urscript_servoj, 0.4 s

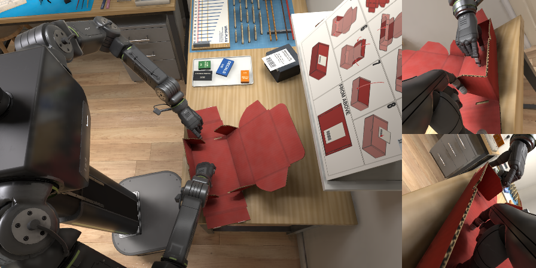R joints 33 37 -79 101 -137 35 152, 387 -33 814, 27 -1 -96, 5 100 0, 40, tips 9 4 104, 11 75 105, 5 37 61, -8 34 55, -18 33 49. L joints 12 55 -57 111 51 -25 -15, 364 140 838, 9 -14 -99, -53 83 -17, 41, tips 13 -3 99, 12 -77 99, 5 -36 63, -8 -34 56, -18 -33 50. Torso joints 840. Base. Camera 409 -300 1723, -2 44 -90, 98 -16 -10
servoj([0.5763, 0.6463, -1.3735, 1.7543, -2.3858, 0.6124, 2.6533]) # right
rq_move(129) # right
set_thumb([0.009, 0.004, 0.104]) # right
set_index([0.011, 0.075, 0.105]) # right
set_middle([0.005, 0.037, 0.061]) # right
set_ring([-0.008, 0.034, 0.055]) # right
set_little([-0.018, 0.033, 0.049]) # right
servoj([0.2046, 0.9629, -0.9900, 1.9299, 0.8960, -0.4311, -0.2543]) # left
rq_move(124) # left
set_thumb([0.013, -0.003, 0.099]) # left
set_index([0.012, -0.077, 0.099]) # left
set_middle([0.005, -0.036, 0.063]) # left
set_ring([-0.008, -0.034, 0.056]) # left
set_little([-0.018, -0.033, 0.050]) # left
set_torso([0.840])
set_base([0.000, 0.000, 0.0000])

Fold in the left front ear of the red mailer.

servoj([0.5782, 0.6379, -1.3842, 1.7190, -2.3658, 0.5936, 2.6332]) # right
rq_move(131) # right
set_thumb([0.012, 0.004, 0.105]) # right
set_index([0.012, 0.075, 0.105]) # right
set_middle([0.005, 0.037, 0.060]) # right
servoj([0.3929, 0.9077, -1.1725, 1.9187, 1.0759, -0.5865, -0.5066]) # left
rq_move(123) # left
set_thumb([0.013, -0.002, 0.098]) # left
set_index([0.013, -0.077, 0.100]) # left
set_middle([0.005, -0.037, 0.063]) # left
set_little([-0.017, -0.033, 0.050]) # left
set_torso([0.839])
set_base([0.000, 0.000, 0.0004])
